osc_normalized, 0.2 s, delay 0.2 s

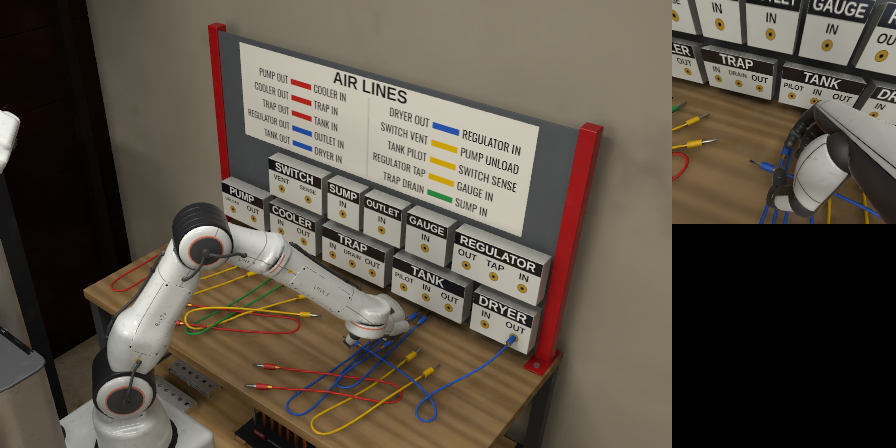R 627 -171 59, 8 44 -89, 100 -7 5, 23, tips 24 35 155, 24 97 157, 9 62 105, -14 57 94, -31 56 85. Base. Camera -510 -989 1251, 66 53 -53, 62 -78 0

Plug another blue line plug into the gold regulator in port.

[-0.013, 0.025, -0.052, 0.011, 0.034, 0.078, 0.67, 0.000, 0.000, 0.000, 0.000, 0.000, 0.000, 0.000, 0.000, 0.000, 0.000, 0.000, 0.000, 0.000, 0.000, 0.000, 0.000, 0.000, 0.000]
